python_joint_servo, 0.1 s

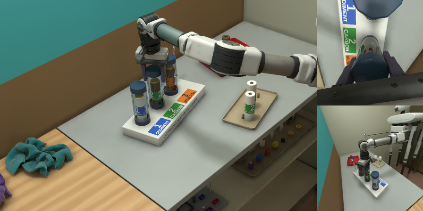R joints -57 108 101 68 70 87 -131, 820 246 1019, 1 0 -100, 85 53 0, 58. Torso joints 667. Base. Camera -278 1194 1949, 61 -53 -59, -70 -71 -8
arm.servo_j([-0.992, 1.876, 1.758, 1.186, 1.214, 1.513, -2.281])
arm.gripper.move(0.058)
torso.move(0.667)
base.move(0.000, 0.000, 0.000)

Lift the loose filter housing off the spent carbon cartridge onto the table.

arm.servo_j([-0.986, 1.895, 1.780, 1.181, 1.190, 1.502, -2.535])
arm.gripper.move(0.048)
